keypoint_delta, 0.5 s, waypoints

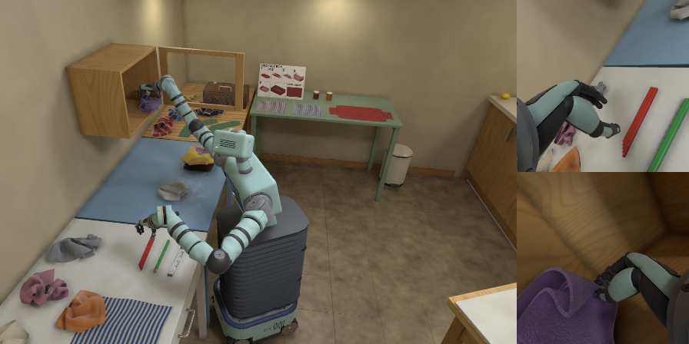R -636 797 2007, -47 86 21, -86 -50 13, 2, tips 6 28 104, 18 39 105, 4 45 107. L -424 1085 1179, -12 99 6, 89 14 -44, 42, tips 13 -12 105, 18 -67 105, 4 -67 105. Base. Camera 1227, 3 54 84, 100 -5 0

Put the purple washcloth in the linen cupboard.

R459508505495498502503502501t509521493i498489495m500489494 L500500500504501498496500502t500500500i500500500m500499500 B500500500
